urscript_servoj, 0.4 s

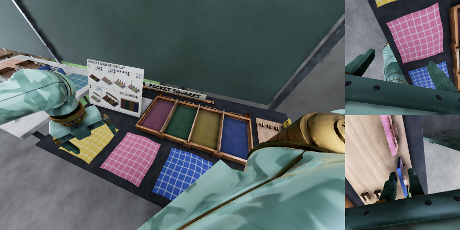R joints 99 134 -123 82 112 -70 22, -15 -696 850, -1 1 -100, -83 -56 0, 24. L joints 99 22 -92 102 127 -108 114, 440 52 1032, 0 0 -100, 0 -100 0, 110. Torso joints 351. Base. Head -35 48. Camera 126 -46 1385, 55 -38 -74, -58 -82 0
servoj([1.7324, 2.3456, -2.1453, 1.4243, 1.9549, -1.2266, 0.3858]) # right
rq_move(199) # right
servoj([1.7322, 0.3808, -1.6013, 1.7736, 2.2167, -1.8816, 1.9939]) # left
rq_move(0) # left
set_torso([0.351])
set_base([0.000, 0.000, 0.0000])
set_head([-0.6129, 0.8389])

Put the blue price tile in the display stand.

servoj([1.7356, 2.3454, -2.1472, 1.4229, 1.9521, -1.2268, 0.3864]) # right
rq_move(254) # right
servoj([1.7310, 0.3806, -1.6016, 1.7732, 2.2156, -1.8811, 1.9935]) # left
set_base([0.000, 0.000, 0.0004])
